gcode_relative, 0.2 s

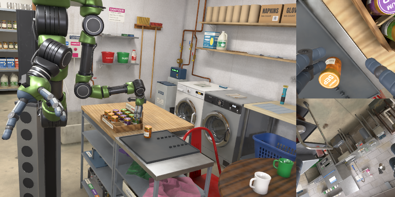R 287 -676 1304, 43 -70 -57, 88 19 43, 126, tips 0 -75 146, 12 74 147, -12 74 147. L 351 417 982, 0 0 -100, 5 100 0, 58, tips 0 38 145, 12 -37 146, -12 -37 146. Base. Camera 651 -1230 1549, -14 96 -25, 98 17 8

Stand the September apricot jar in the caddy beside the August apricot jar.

T1 G91 G1 X0.4 Y0.0 Z-0.1
T2 G91 G1 X35.0 Y-15.0 Z-6.3 A0.0 B0.0 C-0.3 S58.0
